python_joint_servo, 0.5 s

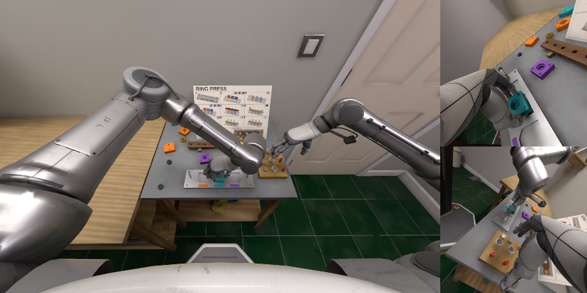R joints 28 68 -24 122 102 -75 -43, 498 -287 125, 0 0 -100, 0 100 0, 104, tips 9 -10 133, 26 112 135, 7 113 135, -10 44 71. L joints 90 15 -100 111 96 -100 -157, 448 4 40, -3 3 -100, 0 -100 -3, 45, tips 14 -20 134, 26 -81 135, 7 -81 135, -11 -47 60. Torso joints 715. Base. Head 0 50. Camera 133 -2 609, 64 0 -77, 0 -100 0
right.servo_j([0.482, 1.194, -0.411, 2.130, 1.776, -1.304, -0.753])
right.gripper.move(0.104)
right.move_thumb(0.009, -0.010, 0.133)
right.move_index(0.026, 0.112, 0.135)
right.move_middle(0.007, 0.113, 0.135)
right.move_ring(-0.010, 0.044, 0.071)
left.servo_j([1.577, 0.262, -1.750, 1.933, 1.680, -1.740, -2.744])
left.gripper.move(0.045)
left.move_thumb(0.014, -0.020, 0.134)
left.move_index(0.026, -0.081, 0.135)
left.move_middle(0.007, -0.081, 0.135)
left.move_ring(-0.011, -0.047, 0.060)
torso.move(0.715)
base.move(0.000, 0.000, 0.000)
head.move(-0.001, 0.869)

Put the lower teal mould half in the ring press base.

right.servo_j([0.484, 1.195, -0.410, 2.131, 1.779, -1.305, -0.751])
right.move_ring(-0.010, 0.043, 0.071)
left.servo_j([1.612, 0.239, -1.788, 1.900, 1.712, -1.696, -2.773])
left.gripper.move(0.030)
left.move_thumb(0.013, -0.041, 0.130)
left.move_index(0.025, -0.070, 0.133)
left.move_middle(0.006, -0.071, 0.132)
left.move_ring(-0.011, -0.046, 0.060)
torso.move(0.713)
